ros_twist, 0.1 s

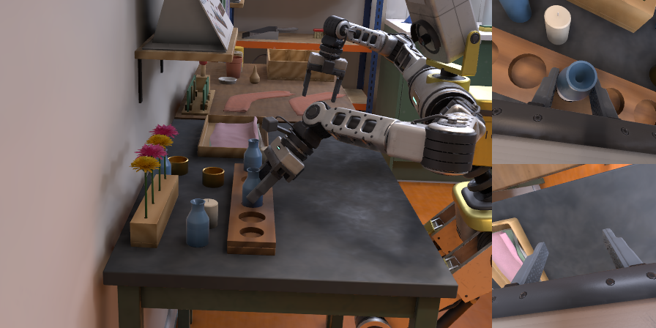R 352 -325 912, 17 2 -99, -98 -11 -17, 80. L 476 359 855, 64 18 -74, 28 -96 1, 43. Base. Camera 346 1585 1352, 11 -94 -33, -99 -13 3

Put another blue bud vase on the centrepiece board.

right_twist: {linear: {x: 0.000, y: 0.000, z: 0.000}, angular: {x: 0.00, y: 0.00, z: 0.00}}
right_gripper: {position: 0.080}
left_twist: {linear: {x: 0.000, y: 0.001, z: -0.007}, angular: {x: 0.00, y: 0.00, z: 0.00}}
left_gripper: {position: 0.035}
cmd_vel: {linear: {x: 0.000, y: 0.000}, angular: {z: 0.00}}
